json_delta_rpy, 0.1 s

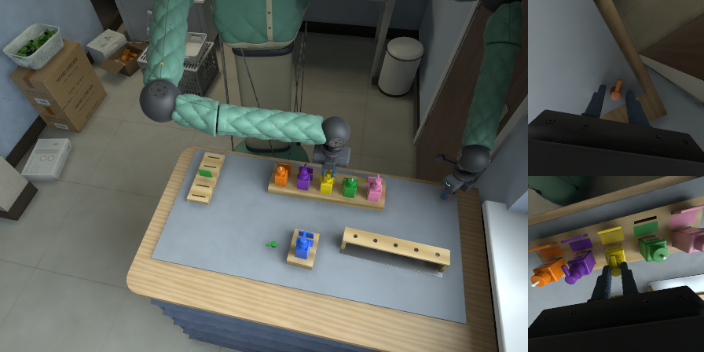R 640 252 139, 0 1 -100, 20 98 1, 18. L 655 683 26, 0 0 -100, -55 84 0, 36. Base. Camera 1351 106 1159, -56 -6 -82, -3 100 -5

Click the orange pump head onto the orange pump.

{"right": {"position": {"x": 0.0, "y": 0.0, "z": -3.5}, "grip": 0.08}, "left": {"grip": 0.08}}
